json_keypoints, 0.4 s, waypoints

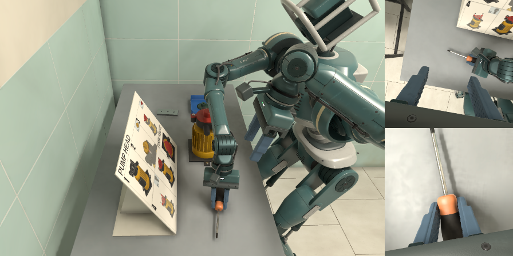R 407 218 23, 8 31 -95, 95 -32 -2, 27. L 394 347 380, 27 -5 -96, -18 -98 0, 60. Base. Camera 644 824 808, -18 -78 -59, -98 20 3
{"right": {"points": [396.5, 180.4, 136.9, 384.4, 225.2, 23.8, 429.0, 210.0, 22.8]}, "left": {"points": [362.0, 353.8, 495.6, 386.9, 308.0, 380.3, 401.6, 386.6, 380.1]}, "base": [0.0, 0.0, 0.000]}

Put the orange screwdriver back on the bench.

{"right": {"points": [396.9, 180.3, 127.4, 397.7, 220.9, 14.0, 416.6, 214.4, 13.6]}, "left": {"points": [362.2, 353.5, 495.9, 387.1, 307.8, 380.6, 401.8, 386.3, 380.3]}}
